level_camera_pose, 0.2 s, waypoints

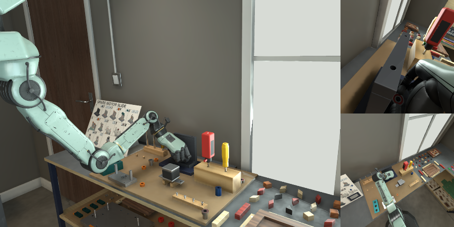R 22 600 1326, 18 97 17, 71 -1 -70, 10, tips 24 36 128, 24 75 130, 8 54 76, -13 51 68. Base. Camera 641, -1 26 97, 100 6 0
R505650582518597517571499430010t500500500i500500500m500500500r500500500 B500500500

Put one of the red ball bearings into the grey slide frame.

R505649581518597517571499430000t500503499i501494498r500501499
